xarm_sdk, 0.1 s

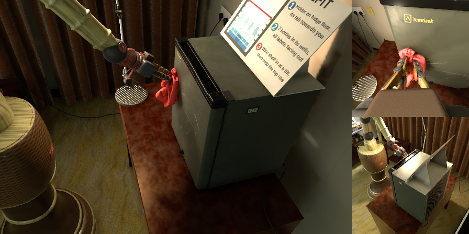R 716 82 1111, 71 28 -65, 38 -93 1, 14. Base. Camera 561 -840 1780, 15 71 -69, 98 -17 5
arm.set_servo_cartesian([716.1, 82.3, 1111.1, 179.2, -49.7, 22.9])
arm.set_gripper_position(91)
base.move(0.0, 0.0, 0.0)

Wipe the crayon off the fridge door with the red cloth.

arm.set_servo_cartesian([718.5, 86.1, 1112.4, 179.8, -50.0, 23.0])
arm.set_gripper_position(54)
